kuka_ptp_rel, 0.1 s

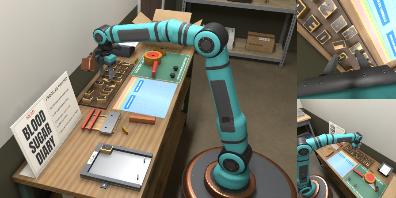R joints 37 15 90 1 75 -81, 656 -443 76, 0 1 -100, -69 72 1, 55. Camera 662 1046 942, -13 -81 -57, -99 14 2

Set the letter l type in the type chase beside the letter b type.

PTP_REL {A1 0.24, A2 0.37, A3 -0.08, A4 -0.10, A5 -0.23, A6 -0.01}
